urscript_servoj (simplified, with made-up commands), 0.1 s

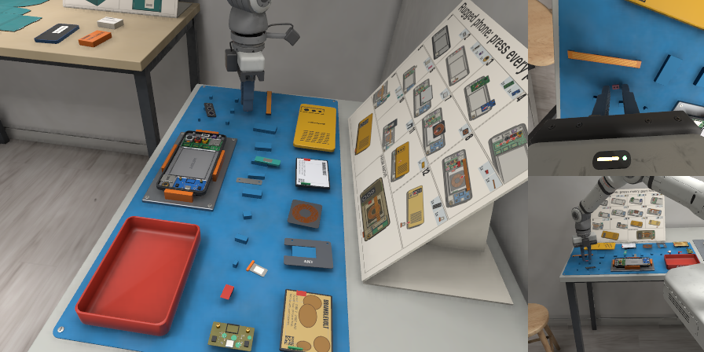R joints -36 64 66 0 50 35, 612 400 20, 0 -1 -100, 2 -100 1, 20. Torso joints 545. Camera 502 -311 407, 17 75 -64, 98 -18 5
servoj([-0.6297, 1.1199, 1.1532, -0.0080, 0.8754, 0.6113])
rq_move(209)
set_torso([0.545])

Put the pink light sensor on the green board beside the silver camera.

servoj([-0.6301, 1.1269, 1.1514, -0.0082, 0.8701, 0.6033])
